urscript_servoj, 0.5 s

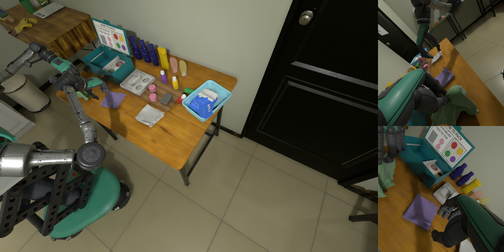R joints 54 44 -43 121 39 -86 41, 522 -124 853, 1 0 -100, 97 22 1, 36, tips 15 21 124, 21 72 125, 4 73 125, -13 72 122, -27 75 109. L joints 57 38 -37 89 96 -80 -58, 536 107 838, 0 -22 -98, -1 98 -22, 0, tips 15 -37 125, 22 -52 126, 4 -52 125, -13 -47 122, -28 -49 109. Torso joints 172. Base. Camera 229 -888 1528, 42 30 -86, 48 -87 -7
servoj([0.9482, 0.7639, -0.7503, 2.1194, 0.6872, -1.4935, 0.7159]) # right
rq_move(158) # right
set_thumb([0.015, 0.021, 0.124]) # right
set_index([0.021, 0.072, 0.125]) # right
set_middle([0.004, 0.073, 0.125]) # right
set_ring([-0.013, 0.072, 0.122]) # right
set_little([-0.027, 0.075, 0.109]) # right
servoj([0.9967, 0.6572, -0.6418, 1.5538, 1.6688, -1.3990, -1.0078]) # left
rq_move(255) # left
set_thumb([0.015, -0.037, 0.125]) # left
set_index([0.022, -0.052, 0.126]) # left
set_middle([0.004, -0.052, 0.125]) # left
set_ring([-0.013, -0.047, 0.122]) # left
set_little([-0.028, -0.049, 0.109]) # left
set_torso([0.172])
set_base([0.000, 0.000, 0.0000])

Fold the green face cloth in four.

servoj([0.9508, 0.7632, -0.7497, 2.1205, 0.6879, -1.4965, 0.7162]) # right
rq_move(157) # right
servoj([0.8944, 0.7393, -0.5435, 1.4643, 1.8503, -1.4112, -1.2175]) # left
set_thumb([0.020, -0.075, 0.106]) # left
set_index([0.018, -0.030, 0.116]) # left
set_middle([0.005, -0.041, 0.120]) # left
set_base([0.000, 0.000, 0.0001])
